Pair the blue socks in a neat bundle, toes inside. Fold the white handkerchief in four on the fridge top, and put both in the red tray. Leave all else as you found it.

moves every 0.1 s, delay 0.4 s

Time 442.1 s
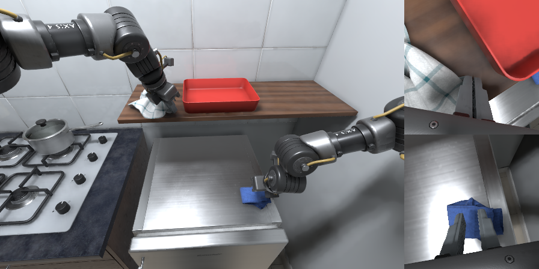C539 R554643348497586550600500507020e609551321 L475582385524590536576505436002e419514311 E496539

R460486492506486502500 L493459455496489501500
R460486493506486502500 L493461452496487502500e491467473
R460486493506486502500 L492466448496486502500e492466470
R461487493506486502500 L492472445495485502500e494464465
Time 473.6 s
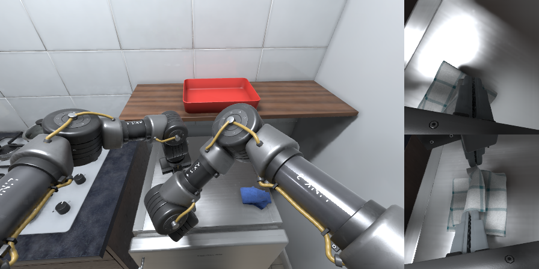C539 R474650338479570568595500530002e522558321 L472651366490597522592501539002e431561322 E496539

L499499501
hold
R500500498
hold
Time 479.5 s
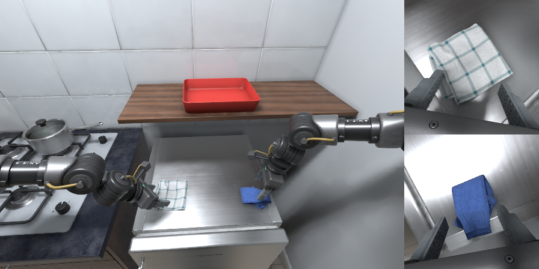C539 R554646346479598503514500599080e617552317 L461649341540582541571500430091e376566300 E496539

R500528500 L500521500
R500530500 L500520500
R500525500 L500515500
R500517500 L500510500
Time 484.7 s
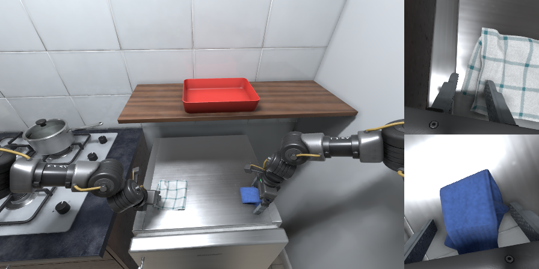C539 R553663346479598503514500599110e614563318 L451661346512586549599492489039e385573306 E496539

L510503499499501498494
L510504499
L509503500500501498494
L508503500
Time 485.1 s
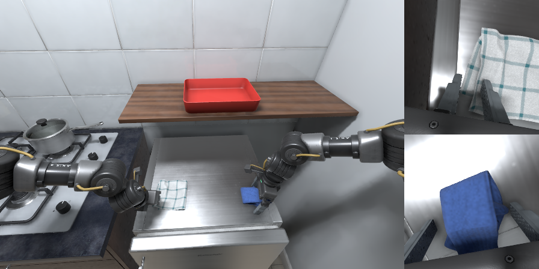C539 R554663346479598503514500599110e615563319 L452661346511586549599493490030e387573307 E496539

L506503500500500499494
L505503500499500499500
L503503500499500500496
hold
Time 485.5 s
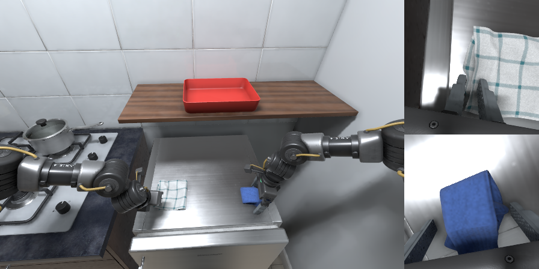C539 R553663346479598503514500599110e614563319 L454661346512586549599492489019e388573307 E496539

L501503499500500500497
hold
L500505500499500500497
hold
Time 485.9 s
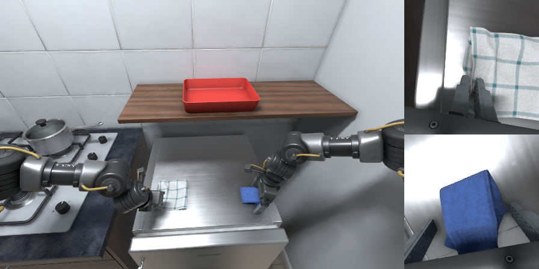C539 R553663346479598503514500599110e614563318 L456661346513586549599492490009e389574308 E496539

hold
hold
L500501500500500501500
L500498500500500503504
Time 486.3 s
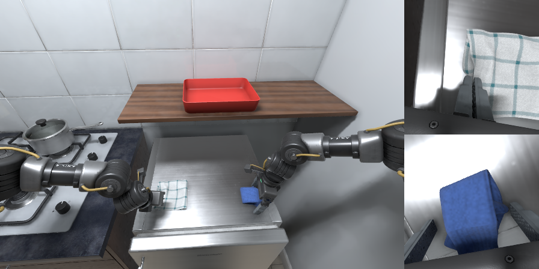C539 R553663346479598503514500599110e614563319 L456661346513586549599491490002e389574308 E496539

L501492500500500505500
L503487500500500506500
L506486499500499505500
L509490497500498504500
L510495497500497502500
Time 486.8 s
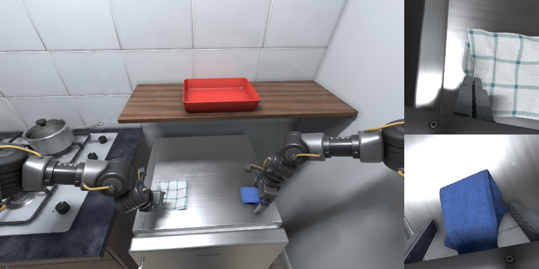C539 R554663346479598503514500599110e614563318 L456661345511586549599494489002e391573308 E496539

L509501497500497501500
L507506498e513503504
L506510498500499500500e510504503
L504509499e506505501
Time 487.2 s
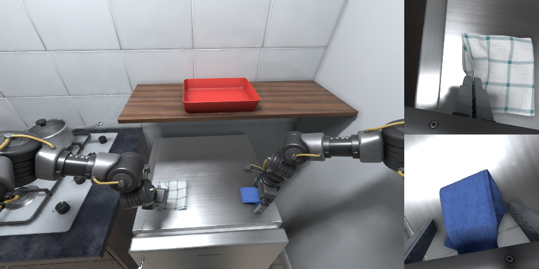C539 R553663346479598503514500599110e614563318 L459656344505587549600500491002e398569313 E496539

L502506499500499500500
hold
L500501500
hold
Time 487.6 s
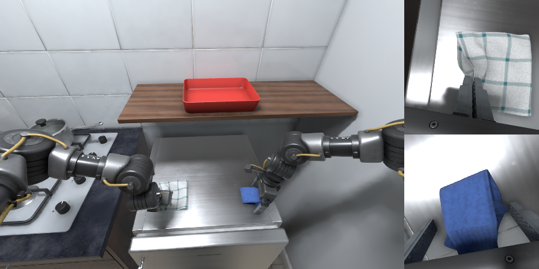C539 R553663346479598503514500599110e614563318 L462659343503587550600500494002e404570315 E496539

hold
L499501500500500500518
hold
L498500501
L497499501
L497497501
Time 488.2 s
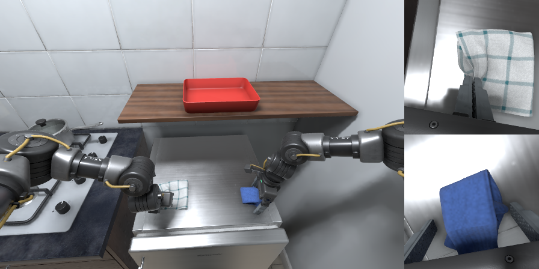C539 R553663346479598503514500599110e614563318 L462660343503587550600500494002e405571315 E496539

L497494500
L498487500
L499480500500502500500
L501479500501509499500
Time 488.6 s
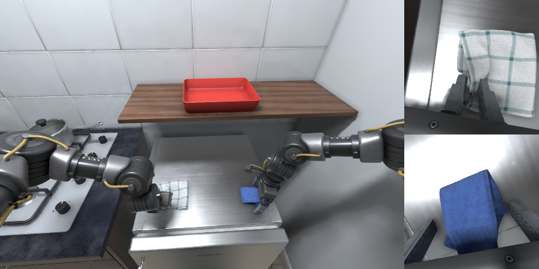C539 R553663346479598503514500599110e614563318 L461659343503587550600500494020e404571315 E496539

L501481500502516499500
L502488498503524499500
L504492497503530498500
L504495496504533498500
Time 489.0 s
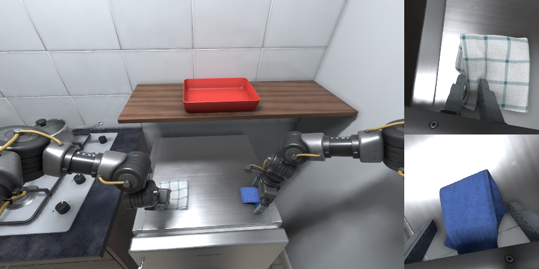C539 R553663346479598503514500599110e614563318 L460653343504587550600500492020e402567315 E496539

L504495496504532498500e463505475
L503496497503524498500e476503482
L503498498502517498500e485502488
L502500499501509499500
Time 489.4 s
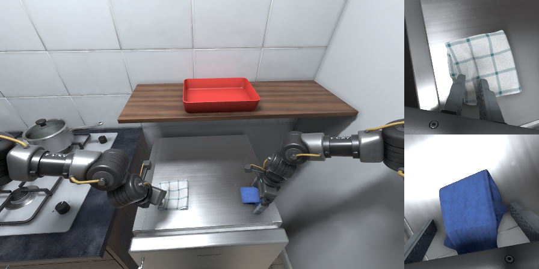C539 R554662346479598503514500599110e614563318 L461649342523585548591499458020e389566309 E496539

hold
hold
L500501500500500500540
L500502500500499500540
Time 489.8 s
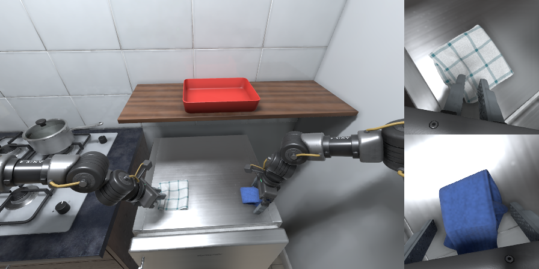C539 R554663346479598503514500599110e614563318 L463647341538582543575500434020e378567301 E496539

L499504501500499500540
L499506501500499500540
L499508501500499500540
L499511501500499500540
L499515501500499500526
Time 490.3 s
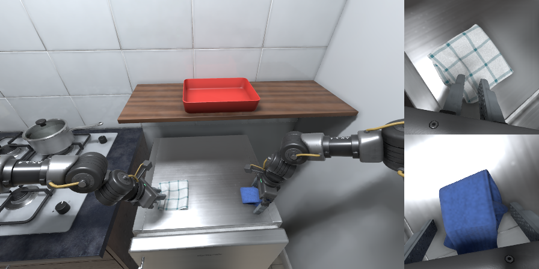C539 R553663346479598503514500599110e614563318 L462648341539582542573500432028e377568301 E496539

L499519501
L500521500
L500522500
L500518500
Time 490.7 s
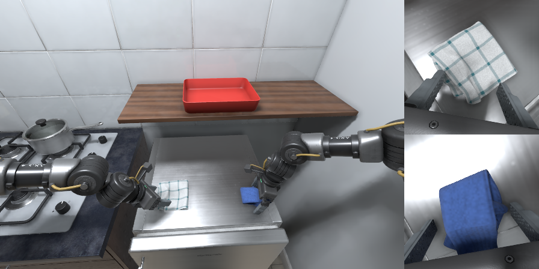C539 R554663346479598503514500599110e614563318 L462651341538582542574500433086e377570300 E496539

L500512500
L500506499
hold
hold
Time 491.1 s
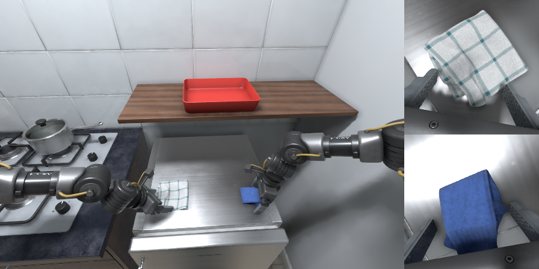C539 R554663346479598503514500599110e614563318 L462658342538582542574500433098e378576299 E496539

R500501500500500500460 L500504500499500500460
R500501500500500500460 L500504500499500500460
R500501500500500500460 L500504500499500500460
R500501500500500500460
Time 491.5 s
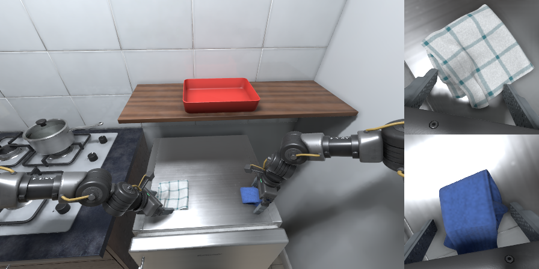C539 R553663346479598503514500599110e614563318 L462662342539582543574500433098e378578299 E496539

R500501501500500500460 L500504499499500500460
R500501501500500500490 L501504499499500500490
R500501501500500500490 L501504500499501500490
R500501502500500500490 L501504500499501500490
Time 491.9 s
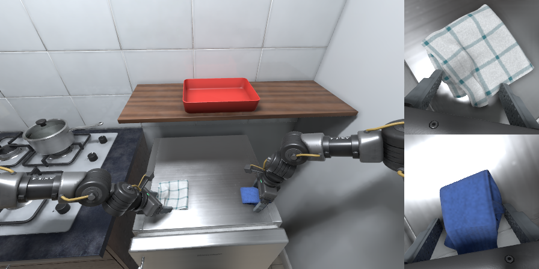C539 R553663346479598503514500599092e614563319 L462662342539582543574500433085e378578299 E496539

R500501502500500500490 L503504498499501500490
R500501501500500500490 L503504499499500500490
R500501500500500500490 L502504499499500500490
R500501500500500500490 L503504499499500500490
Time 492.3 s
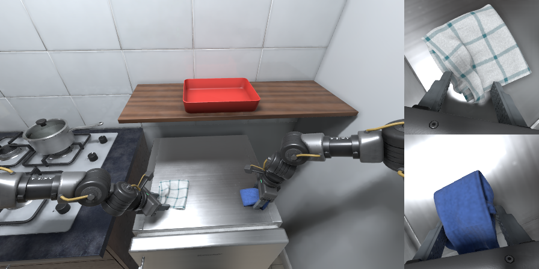C539 R554663346479598503514500599061e615563318 L462662342539582543574500433060e378578299 E496539

R500501500500500500490 L503504499500500500490
R501501501500500500490 L502504499500501500490
R501501501500500500490 L502504500499501500490
R500501501500500500490 L500504502499500501490
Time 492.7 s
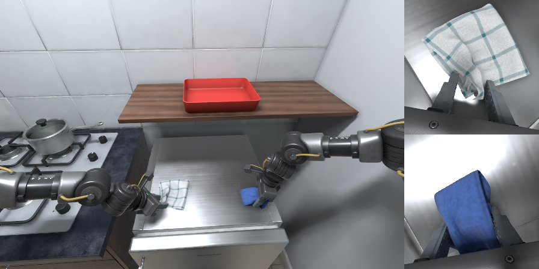C539 R553663346480598503514500599054e614563319 L461662342538582543574500433039e378578299 E496539

R500501501500500500490 L500504502500500500490
R500501501500500500490 L501504501500500500493
R500501501500500500490 L501504501500500500493
R500501501500500500490 L501504501499500500495
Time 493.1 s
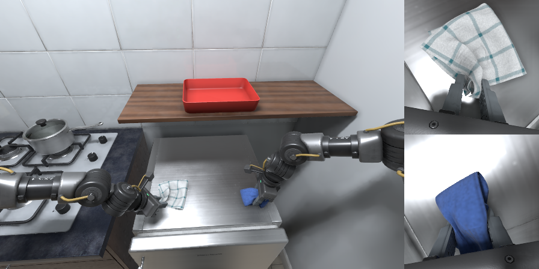C538 R553663346479598503514500599039e614563319 L462662342539582543574500433023e378579299 E496539

R500501501500500500490
R500501501500500500490
R500501501500500500490
R500501501500500500493 L500504501500500501490
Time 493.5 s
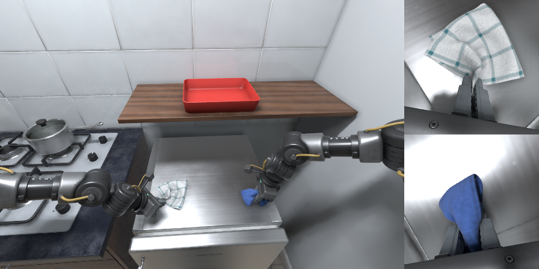C538 R553663346480598503514500599025e614563319 L462662342539582543574500433004e378579299 E496539

R500501501499500500492
R500501501499500500492
R500501501500500500494
R500501501500500500494
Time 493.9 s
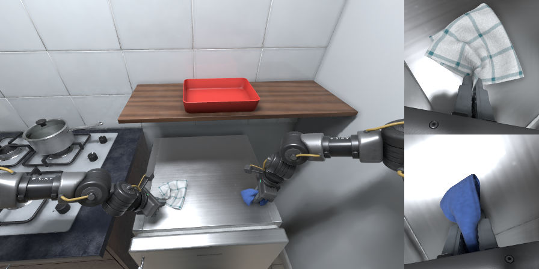C538 R553663346480598504514499599016e614563319 L462662342539582542574500433003e378579299 E496539

R500497501500500500494 L500500502
R499491501 L500494502500500500500
R498480501 L500482502501500499500e498486502
R497467501 L500469501
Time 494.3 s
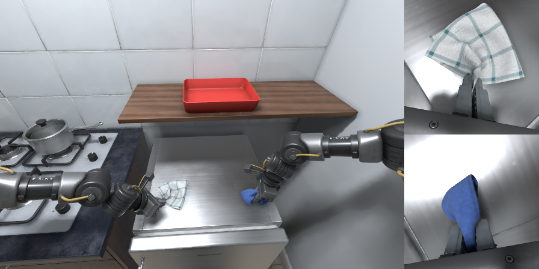C539 R553663346480598503514500599012e614563319 L462662342539582543574500433003e378578299 E496539

R497457501 L501458499502500498500
R497453501e503469498 L501452498502500498500
R497451501500502500500e502466497 L502447496503500497500
R496449502500505501500 L503443492503500497500
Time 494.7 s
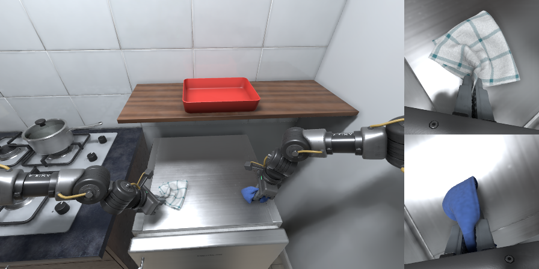C539 R553657346480598503514500599012e614561318 L462657342539581543574500433003e377576298 E496539

R495446502500509502500 L504439490504500496500
R495443501501512502500 L505438488504500496500e495457496
R495440502501514502500 L506438489504500496500e498453495
R495440502501516503500 L505438491504500497500
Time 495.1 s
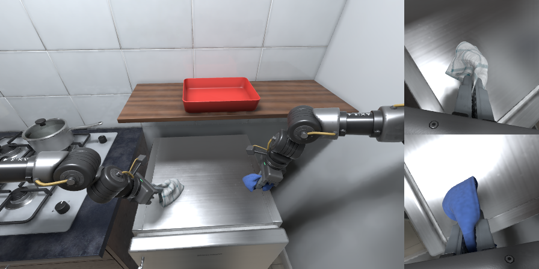C539 R552638347479598504516500599012e616549317 L462637341542578546574500433003e374564299 E496539

R495440502501517503500 L505437494504500497500
R495440503501516503500e498465489 L506436498504499496500
R495440503501516502500e495459487 L506436500503499496500
R495439504501517502500e493457485 L506437500503499497500
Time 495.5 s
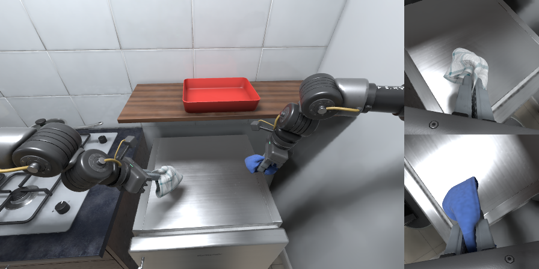C539 R550614348477597509533499594012e618536314 L464611336546573551574500433003e372547297 E496539

R495442508502519503500e491458483 L507439503504499497500
R497447515503521504500e489462484 L508442509504500497500
R499455525505523504500e487471490 L508447517502500498500
R500461535506526504500e484478496 L509451525502500498500
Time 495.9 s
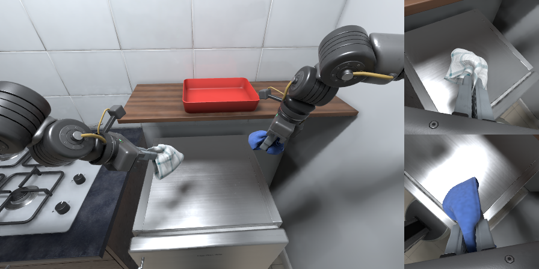C539 R548589349476596516554499584012e618522309 L467585335549568555575500434003e372529292 E496539

R501466541507528504500e479477497 L509455529
R502469542508529504500e477479498 L509458529502500499500
R501473535507525504500e479484500 L507464524
R501480525505518503500 L505474516501500499500
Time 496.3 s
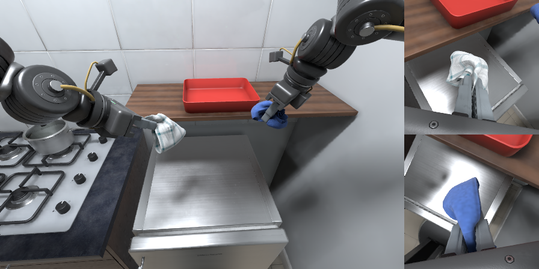C538 R547569356478594527576499565011e614507303 L470562340551564558575500434003e374516287 E496539

R501488514504510502500 L504484509501500499500
R501495506502505500500
hold
hold
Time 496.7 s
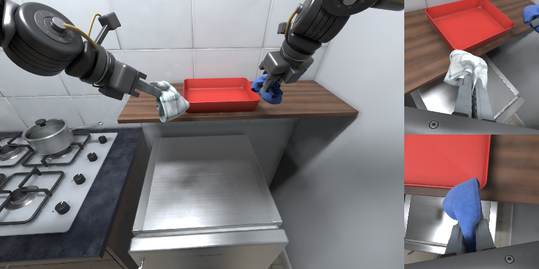C539 R547558370484590541593500536011e605499302 L473548349551563559575500434003e379509287 E496539

hold
L499500500
hold
hold
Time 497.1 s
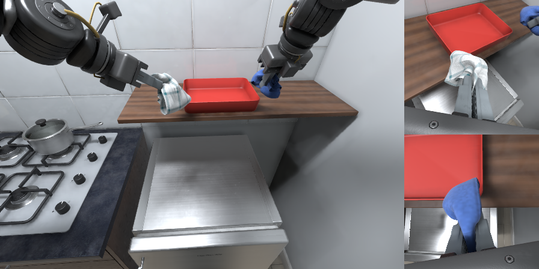C539 R547555374487588545596500527011e602497303 L474544352552562559575500434003e381507288 E496539

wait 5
R500500500 L501500501
R500500502500501501500 L504500507
R499500505500502501500 L508499516
R499500510500503500500 L515499530499500501500
R499500515501503500500 L521499542
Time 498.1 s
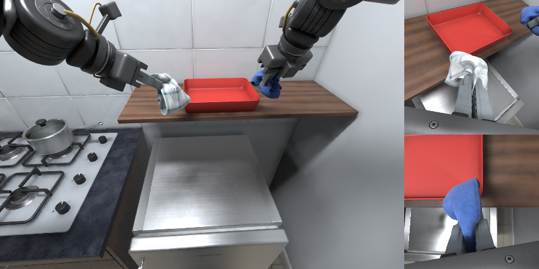C539 R547555374487588545596500528011e602497303 L473544352552562559575500434003e381508288 E496539

R499500517501503500500 L524499549499500501500
R498500518501504500500 L525499551499499501500e543498523
R498499517501504500500 L526500551499499502500
R498498516501504500500 L526503549498500502500
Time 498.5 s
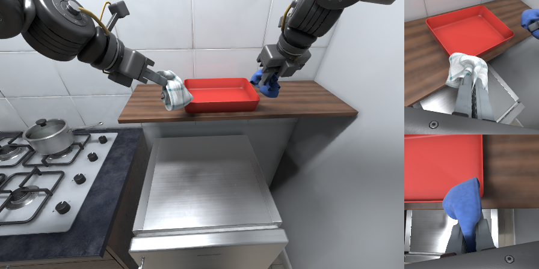C539 R547555376488588545597500526011e601498304 L477544359552562559575500434003e385508292 E496539

R498498516501503500500 L525508547498500502500
R498499517500503500500 L524511545497499503500
R497500518500504500500 L523516542497499503500
R497499517501504500500 L521520536496500504500
